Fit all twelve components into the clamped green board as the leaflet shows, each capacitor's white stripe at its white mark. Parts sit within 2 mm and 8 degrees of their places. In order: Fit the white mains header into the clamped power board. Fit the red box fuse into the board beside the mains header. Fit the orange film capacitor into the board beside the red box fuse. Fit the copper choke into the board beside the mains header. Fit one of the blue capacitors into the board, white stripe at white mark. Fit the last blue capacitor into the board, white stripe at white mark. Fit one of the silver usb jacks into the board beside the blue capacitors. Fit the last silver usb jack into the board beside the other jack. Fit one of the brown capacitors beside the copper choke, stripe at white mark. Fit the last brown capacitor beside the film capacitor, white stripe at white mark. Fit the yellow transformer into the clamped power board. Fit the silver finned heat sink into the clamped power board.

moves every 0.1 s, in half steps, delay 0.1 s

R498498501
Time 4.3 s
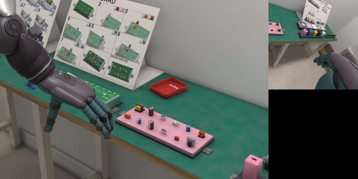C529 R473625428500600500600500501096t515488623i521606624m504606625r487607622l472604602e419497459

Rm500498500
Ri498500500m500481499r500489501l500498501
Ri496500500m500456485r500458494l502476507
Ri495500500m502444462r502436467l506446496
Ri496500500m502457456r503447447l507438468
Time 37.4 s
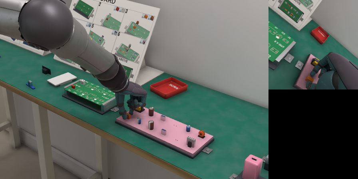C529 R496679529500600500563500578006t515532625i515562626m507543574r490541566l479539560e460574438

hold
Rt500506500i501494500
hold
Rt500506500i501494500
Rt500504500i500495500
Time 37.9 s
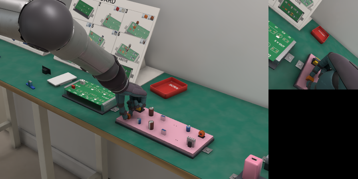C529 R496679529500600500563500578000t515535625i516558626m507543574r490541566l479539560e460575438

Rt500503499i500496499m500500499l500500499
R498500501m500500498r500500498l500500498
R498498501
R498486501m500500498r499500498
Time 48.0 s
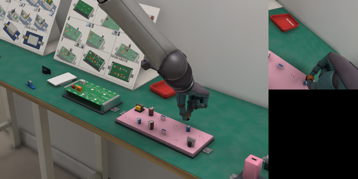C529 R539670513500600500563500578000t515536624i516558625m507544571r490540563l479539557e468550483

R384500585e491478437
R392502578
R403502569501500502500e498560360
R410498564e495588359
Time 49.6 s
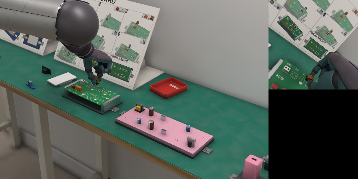C529 R466670570501600501564499577000t515537624i516558625m507544571r490540563l479539557e469584465

R465514521
R484512509
R496508500500500500500
hold
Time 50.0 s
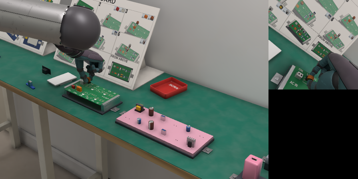C529 R461672574501600502565498576000t515537624i516558625m507544571r490540563l479539557e469589471

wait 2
R498500496500502500500
R498502496500504500500
hold
R498504496
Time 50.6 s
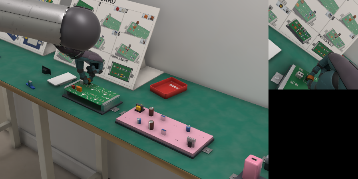C529 R461673574501600501565498576000t515537624i516558625m507544571r490540563l479539557e469589472

R499506498
R497508499
R497506499
hold
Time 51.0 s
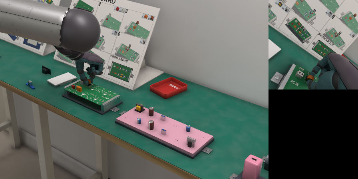C529 R461674574501600501566498575000t515537624i516558625m507544571r490540563l479539557e469590472

hold
hold
R499500498500502500500
R499502498t501502500i500498500l500501499
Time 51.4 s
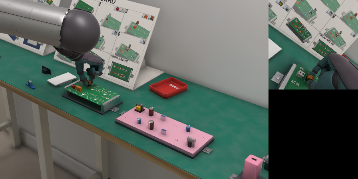C529 R461675574501600501566498575000t515537624i516558625m507544571r490540563l479539557e469591472

Rt500501500i500499500l500500499
Rt500499500i500501500l500500501
Rt500497500i500503500l500499501
hold
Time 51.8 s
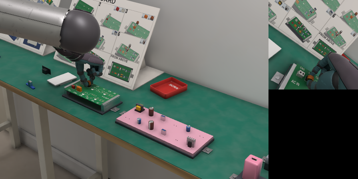C529 R461675574501600501567499575000t515536624i516559626m507544571r490540563l479539557e469591472

hold
Rt500498500m500500502r500500502l501500501
Ri499500500
Ri499500500r500500502l501500502
R499486498t500499500m499500502r500500502l500500501
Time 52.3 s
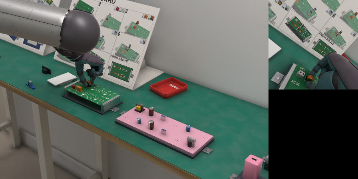C529 R461675574501600501567499575005t515533624i516562626m507544572r490540564l479539558e469591472

R498474496
R507466491500504500500
R520468481500508500500t500498500i500502500
R546478464500516500500
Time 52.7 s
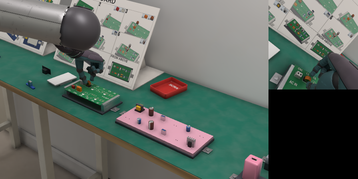C529 R462672573501600501567499574006t515532624i515562626m506543574r490540566l479539559e469589471

R568488445500526500500
R587494429500538500500
R601498419500550500500
R607498414500560500500e486508445
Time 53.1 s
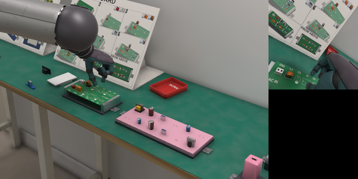C529 R473670564501600501578499563009t515530624i516563626m506544574r490540566l479539559e469586464

R609498413500566500500e485516454
R608498411500570500500
R608498411498570501500
R608498411497572499500
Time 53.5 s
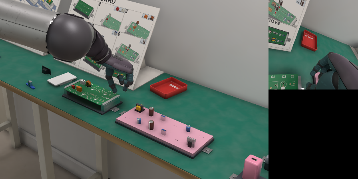C529 R489670552501600501594499534009t515530624i516563626m506544574r490540566l479539559e466588456

R609500413498572501500e494514492
R609498413499572498500e496514495
R608500411500572500500e498518505
R609498413499570498500e500514511
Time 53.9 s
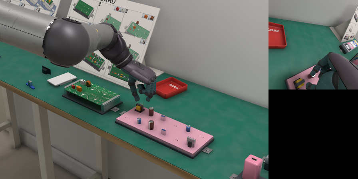C529 R510670536500600500599500489009t515530624i516563626m506544574r490540566l479539559e465590454

R609498413500568500500e502512516
R607498414500560500500e506506519
R603500416500554500500e507504523
R590502425500542500500e504510520
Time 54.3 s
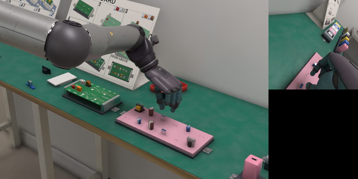C529 R528670522500600500588500453009t515530624i516563626m506544574r490540566l479539559e465592455

R573504441500532500500
R548506458
R527504476499510498500
hold
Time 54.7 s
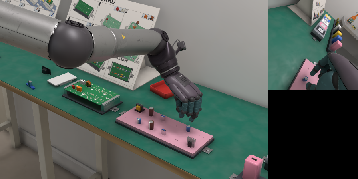C529 R539671513499600500579501439009t515530624i516563626m506544574r490540566l479539559e466593458

hold
hold
hold
R497514499
R498530501
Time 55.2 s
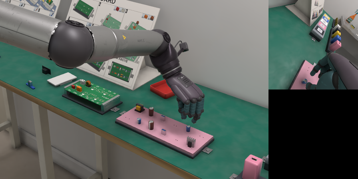C529 R541671512500600500578500437009t515530624i516563626m506544574r490540566l479539559e466593459

R498540501
R499540498
R499530498
R499518498t500505500i500495500
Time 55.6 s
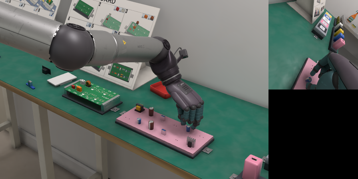C529 R541678512500600500578500437009t515530624i516563626m506544574r490540566l479539559e466595461

R497508499
Rt500505500i500494500
R497500499t500505500i501494500
Rt500502499i500496499r500500499
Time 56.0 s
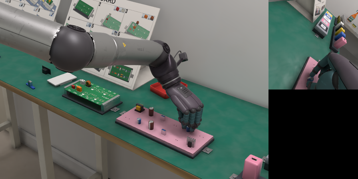C529 R541679512500600500578500437003t515534624i516559626m506544574r490540566l479539559e466597461

Rm500500498r500500498l500501499
R497496499m500500497l500501498
R497486499t501503499r500501498
R497472499500498500500e501490493
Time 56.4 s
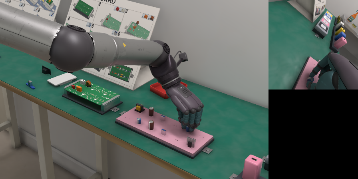C529 R541679512500600500578500437003t515533624i516558626m506544572r490540564l478540558e466597461

R492458501500492500500e499484481
R485452506500482500500e496480469
R471462514500460500500e491478452
R455478523500438500500e485478439
